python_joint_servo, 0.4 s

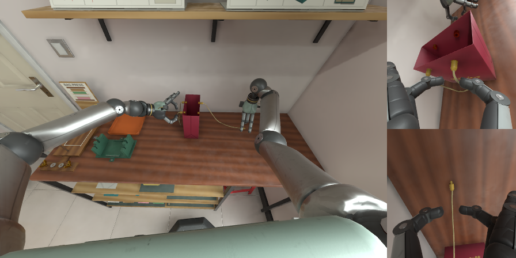R joints 54 8 30 46 -64 -110 -127, 679 -372 84, 0 2 -100, -97 25 1, 26, tips 0 -23 129, 23 103 129, 0 21 131, -23 100 131. L joints 73 41 -87 84 -24 16 107, 691 35 171, 35 -81 -47, -74 7 -67, 27, tips 0 23 129, 23 -103 129, 0 -21 131, -23 -103 129. Torso joints 764. Base. Camera 134 -7 667, 65 -6 -76, -9 -100 0
right.servo_j([0.946, 0.146, 0.523, 0.811, -1.124, -1.924, -2.218])
right.gripper.move(0.026)
right.move_thumb(0.000, -0.023, 0.129)
right.move_index(0.023, 0.103, 0.129)
right.move_middle(0.000, 0.021, 0.131)
right.move_ring(-0.023, 0.100, 0.131)
left.servo_j([1.276, 0.717, -1.520, 1.460, -0.420, 0.284, 1.870])
left.gripper.move(0.027)
left.move_thumb(0.000, 0.023, 0.129)
left.move_index(0.023, -0.103, 0.129)
left.move_middle(0.000, -0.021, 0.131)
left.move_ring(-0.023, -0.103, 0.129)
torso.move(0.764)
base.move(0.000, 0.000, 0.000)

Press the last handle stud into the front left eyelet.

right.servo_j([0.982, 0.259, 0.339, 0.596, -1.023, -1.753, -2.305])
right.gripper.move(0.027)
right.move_thumb(0.000, -0.022, 0.129)
right.move_index(0.023, 0.102, 0.130)
right.move_middle(0.000, 0.021, 0.130)
right.move_ring(-0.023, 0.103, 0.129)
left.servo_j([1.276, 0.718, -1.520, 1.461, -0.420, 0.284, 1.870])
left.move_middle(0.000, -0.022, 0.131)
